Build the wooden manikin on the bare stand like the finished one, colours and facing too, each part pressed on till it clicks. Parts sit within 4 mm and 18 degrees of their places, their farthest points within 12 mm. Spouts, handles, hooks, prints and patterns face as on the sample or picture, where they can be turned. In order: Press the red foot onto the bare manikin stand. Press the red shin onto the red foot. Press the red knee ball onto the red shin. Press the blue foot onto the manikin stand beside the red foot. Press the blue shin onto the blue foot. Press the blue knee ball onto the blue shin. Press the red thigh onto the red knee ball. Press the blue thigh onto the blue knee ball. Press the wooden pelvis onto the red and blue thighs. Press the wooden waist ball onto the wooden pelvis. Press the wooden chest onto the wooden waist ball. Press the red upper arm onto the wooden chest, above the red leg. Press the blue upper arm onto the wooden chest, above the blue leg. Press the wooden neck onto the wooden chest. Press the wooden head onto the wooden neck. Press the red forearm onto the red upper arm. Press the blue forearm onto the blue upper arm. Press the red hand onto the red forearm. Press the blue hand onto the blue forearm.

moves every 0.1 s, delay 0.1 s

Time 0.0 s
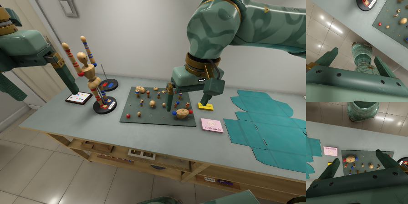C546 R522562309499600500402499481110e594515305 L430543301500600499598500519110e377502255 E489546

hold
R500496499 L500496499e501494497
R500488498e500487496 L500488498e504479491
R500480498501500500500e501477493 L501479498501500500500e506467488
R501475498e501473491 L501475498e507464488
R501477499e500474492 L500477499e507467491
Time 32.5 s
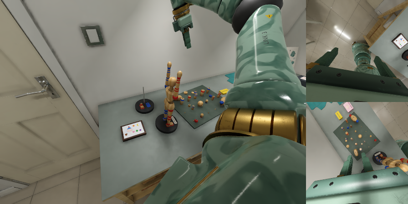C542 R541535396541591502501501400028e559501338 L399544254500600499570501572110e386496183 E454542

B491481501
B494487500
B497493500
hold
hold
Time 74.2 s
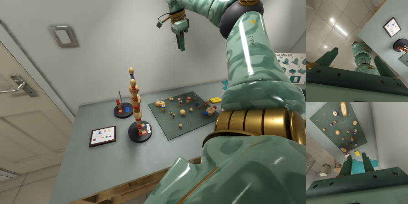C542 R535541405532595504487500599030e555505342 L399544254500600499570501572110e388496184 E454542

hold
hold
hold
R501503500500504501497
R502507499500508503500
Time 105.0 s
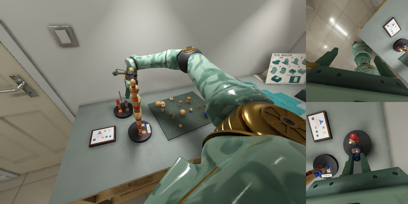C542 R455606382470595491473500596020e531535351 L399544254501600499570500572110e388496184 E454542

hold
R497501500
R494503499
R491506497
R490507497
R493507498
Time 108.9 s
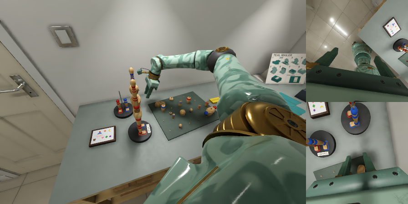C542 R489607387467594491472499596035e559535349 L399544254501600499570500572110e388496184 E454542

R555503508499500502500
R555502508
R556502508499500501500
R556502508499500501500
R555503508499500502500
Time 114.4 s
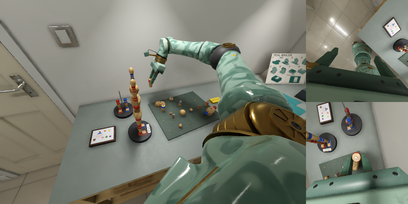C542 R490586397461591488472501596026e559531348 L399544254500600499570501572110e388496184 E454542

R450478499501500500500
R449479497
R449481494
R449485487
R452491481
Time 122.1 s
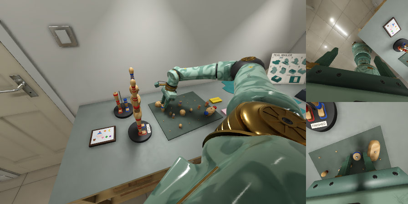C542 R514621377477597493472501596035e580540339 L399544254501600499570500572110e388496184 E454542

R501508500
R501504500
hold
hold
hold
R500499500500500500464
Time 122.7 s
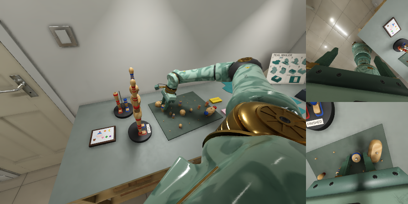C542 R514625377477597493472500596035e579541340 L399544254501600499570500572110e388496184 E454542

hold
hold
hold
R500496499
R500490499
R493482500
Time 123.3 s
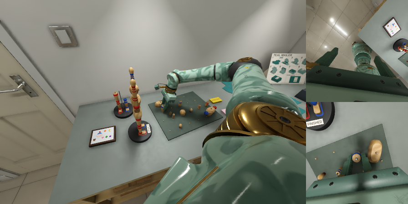C542 R514624377477597493472500596026e579541340 L399544254501600499570500572110e388496184 E454542

R482473502e491491506
R468470503
R457472504
R451476504
R448476505501500500500
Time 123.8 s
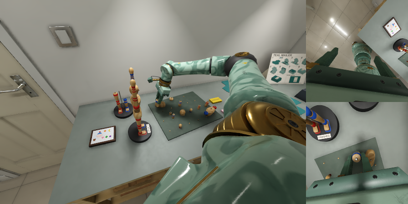C542 R502612378477597493472500596026e573537344 L399544255500600499570500572110e388496184 E454542

R448476504
R448476504
R448477505
R449477505
R452479504
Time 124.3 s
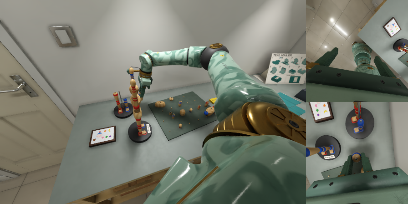C542 R475600381477597493472500596026e550532350 L399544255500600499570501572110e388496184 E454542

R459483503
R469491503
R481499502
R491502501
hold
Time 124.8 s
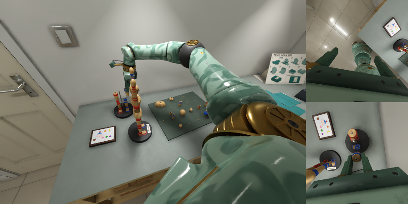C542 R456594383477597493472500596026e531530351 L399544255501600499570500572110e388496184 E454542

R500500500
hold
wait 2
R498501498
R495503497
R492506496
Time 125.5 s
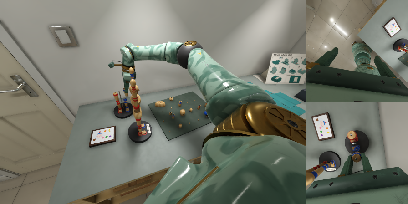C542 R454595383476597493472500596026e530531350 L399544255501600499570500572110e388496184 E454542

R491507496
R494507498
R498507499
R500507499e498501500
R500508499e498501500
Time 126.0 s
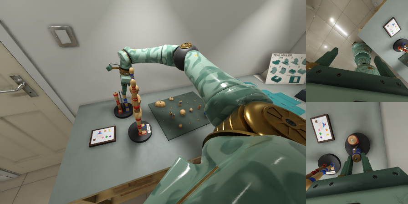C542 R451598382476597493472500596026e527533350 L399544255501600499570500572110e388496184 E454542

R500508500
R500510500
R500512500
R500513500
R500513500
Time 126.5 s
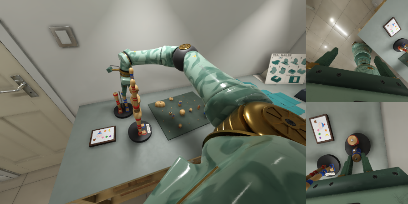C542 R451600382475597494473499596026e526533351 L399544255500600499570500572110e388496185 E454542

hold
R501513500
hold
R501512500
R501507500
R501502499
R500500499
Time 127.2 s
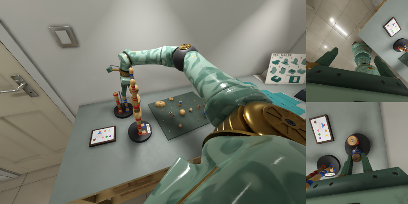C542 R450600382475597494473499596025e526533351 L399544255501600499570500572110e388496185 E454542

hold
hold
hold
R501500499499500500522
hold
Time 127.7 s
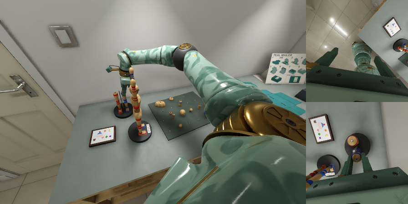C542 R451600381476597494473499596025e526533350 L399544254501600499570500572110e388496184 E454542

hold
hold
R500499500
R500493500
R502486500
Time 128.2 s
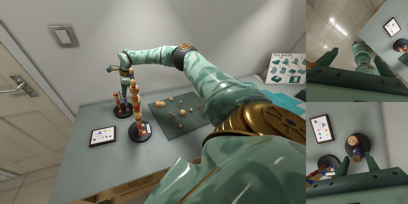C542 R451600381476597493473500596047e526533350 L399544254501600499570500572110e388496184 E454542

R515485502500502500500
R530490504500504500500
R543502507500506500500
R550514508500507500500
R553522509500508500500
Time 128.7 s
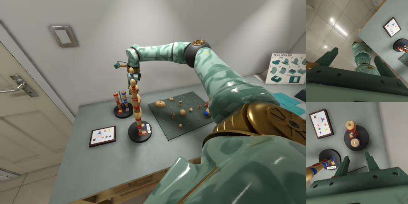C542 R464596384476597495479500598047e537530351 L399544254501600499570500572110e388496184 E454542

R552523508500508500500
R553523508500508499500
R552522508499508499500
R553523508499508500500
R550522507500507500500
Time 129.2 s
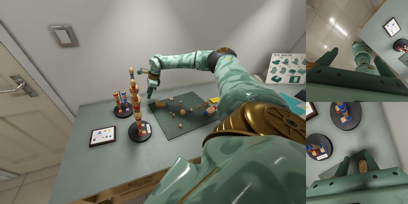C542 R492608388476597498494500600047e560535348 L399544254501600499570500572110e388496184 E454542

R544521507500506500500
R535519506500505500500
R522516504500504499500
R512512502
R504506500
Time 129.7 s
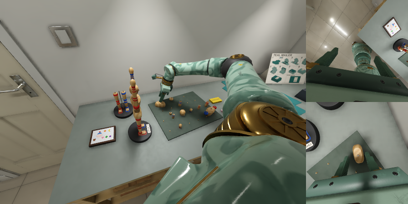C542 R510618391476597501503500600047e573540344 L399544254501600499570500572110e388496184 E454542

hold
hold
hold
R500500500
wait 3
R500503500
R500508500
R500514500500501500500
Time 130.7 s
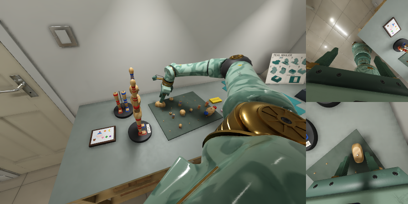C542 R510620391476597501503500600047e572540344 L399544255501600499570500572110e388496184 E454542

R500518500
R500520500e491503504
R500519500
R500514500
R501509500
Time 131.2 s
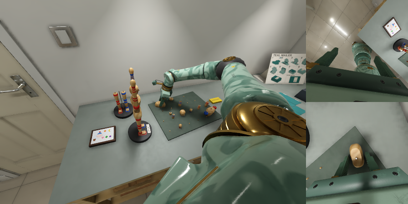C542 R510629391476597501504500600047e569542345 L399544255501600499570500572110e388496184 E454542

R500503500
hold
hold
hold
R500499500500500500460
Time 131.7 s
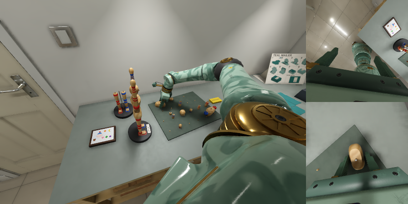C542 R510632391476597501504500600047e568543346 L399544255501600499570500572110e388496184 E454542

R500500500500500500460
R500500500500500501490
R500500499500500500490
R500496499500500500490
R500490499
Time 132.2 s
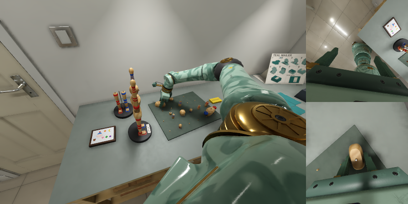C542 R510632391476597501504500600039e568543345 L399544255501600499570500572110e388496184 E454542

R495480498500499500500
R485469496500498500500
R474463493500496500500
R465461491500494500500
R460462489500493500500
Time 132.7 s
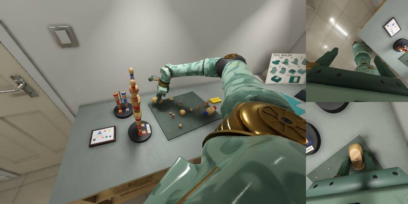C542 R503618389476597500500500600039e569540345 L399544255501600499570500572110e388496184 E454542

R458462489500493500500
R458463488500493500500
R457464489500493500500e469481507
R456465488500493500500e466481506
R454466488500493500500
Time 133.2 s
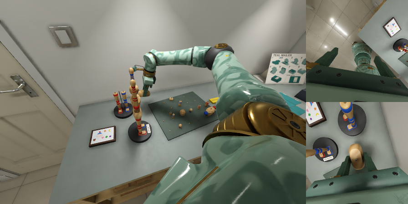C542 R480599384476597497487500599039e556532349 L399544255500600499570501572110e388496184 E454542

R454470488500493500500
R452474487500493500500
R453480487500494501500
R458489489500495501500
R469497492500496501500
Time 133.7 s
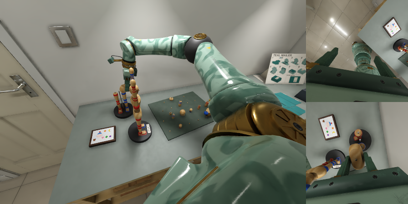C542 R456586377477597494475500597039e536525350 L399544255500600499570500572110e388496184 E454542

R481504495
R492505498501499500500
R498503499
hold
hold
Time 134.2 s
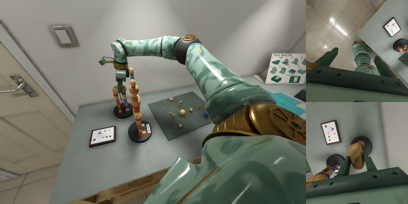C542 R448587376477597493472500596039e526526349 L399544255501600499570500572110e388496184 E454542

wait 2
R499500502
R498501504
R495503507499500500500
R493504509
R494505507
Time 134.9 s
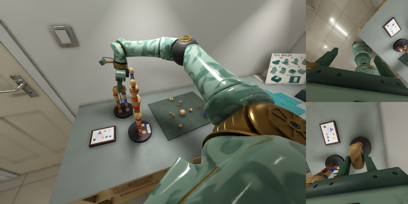C542 R447589378477597492472501596039e524527349 L399544255501600499570500572110e388496184 E454542

R496505505
R498505502
R500504501
R500506500
R500507499
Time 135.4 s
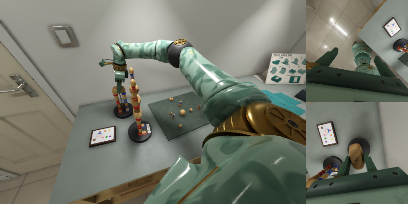C542 R445591380477597493472501596039e520529349 L399544255501600499570500572110e388496184 E454542

R500508499
R500509500
R500511500
R499512500
hold
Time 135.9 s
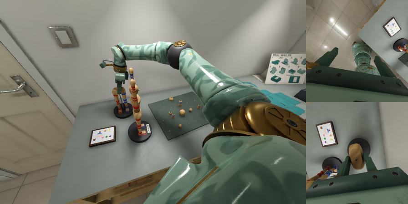C542 R445593380476597493472500596039e520530349 L399544255500600499570500572110e387496185 E454542

hold
R500506500
R501501500
R501500500
hold
hold
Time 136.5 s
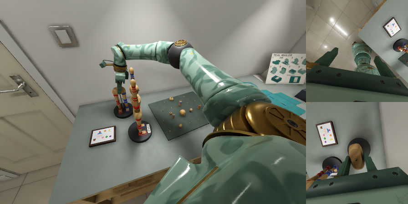C542 R445593380477597493472501596039e521530349 L399544255501600499570500572110e388496184 E454542

hold
R501500500500500500510
R501500500500500500509
hold
hold
R500498499
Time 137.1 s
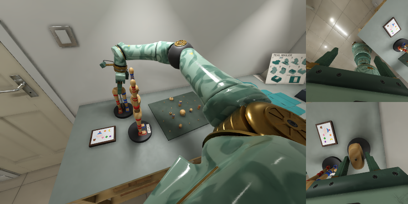C542 R445593380477597493472501596048e521530349 L399544255501600499570500572110e388496184 E454542

R500493499
R502487500
R512484503500501500500
R526486507500502501500
R539498512499503502500
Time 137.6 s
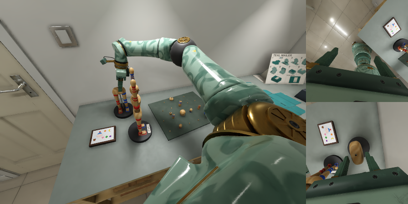C542 R449588381476597493473500596048e523528349 L399544255501600499570500572110e388496184 E454542

R547511515499504503500
R549519516499505503500
R550521516499505503500
R549521515499504503500
R549521515499504503500
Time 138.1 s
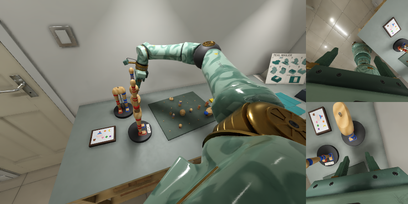C542 R473595389471595494481500598048e545531351 L399544255501600499570500572110e388496184 E454542

R549520515499504503500
R550520516500504502500
R549521516500504502500
R549521516500505503500
R549520515500505503500
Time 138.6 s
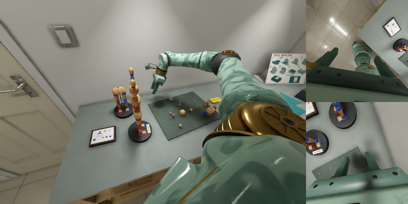C542 R499606397466594496488500599048e564537347 L399544255501600499570500572110e388496184 E454542

R549521516500505503500
R548521516500504503500
R547521515500504503500
R541520513500504502500
R533518511500503502500
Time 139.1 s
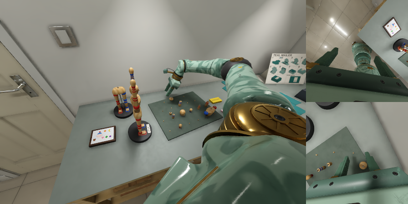C542 R524617405460592498496500600048e573542343 L399544255501600499570500572110e388496184 E454542

R520514507500502501500
R510510503e497501501
R504505501
hold
R500500500
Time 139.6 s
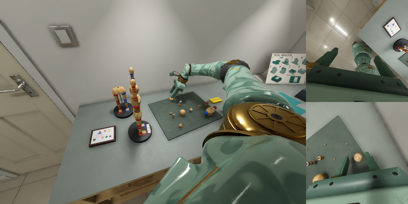C542 R532622407459591499498500600048e573544343 L399544254501600499570500572110e388496184 E454542

hold
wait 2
R501504499500500500493
R502510499
R501517499
R500520500
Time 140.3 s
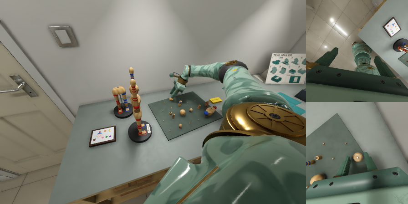C542 R533625407459591499498500600041e572545344 L399544254501600499570500572110e388496184 E454542

R501518500
R501512500
R501506500
hold
hold
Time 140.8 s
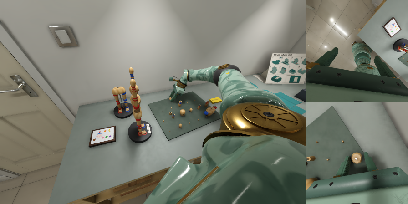C542 R533632407460591499498500600041e569549345 L399544254501600499570500572110e388496184 E454542

R500499499
hold
hold
R500499500500500500460
hold
hold
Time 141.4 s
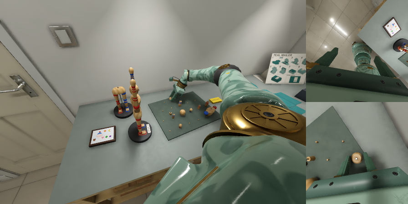C542 R533632407460591499498500600032e569549345 L399544254501600499570500572110e388496184 E454542

hold
hold
R500493499
R498486499
R489476496500499500500
R478470492500498500500
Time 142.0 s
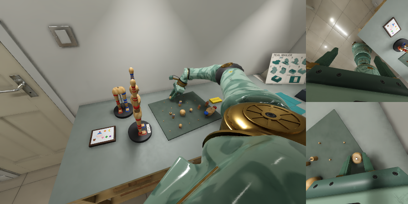C542 R532628407460592499498500600031e570547344 L399544254501600499570500572110e388496184 E454542

R466468487500497500500
R458469485500496500500
R454471484500495500500
R453472484499495500500
R453473484499496500500e484488507
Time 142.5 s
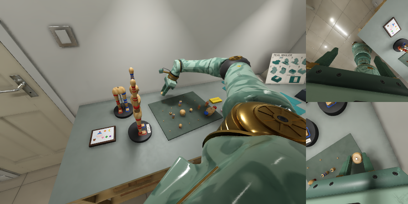C542 R514614401460592497493500600031e572541344 L399544254501600499570500572110e388496184 E454542

R453472484500496500500
R454472485500496501500
R453473484500496501500
R453473484500496500500
R453472484500495500500
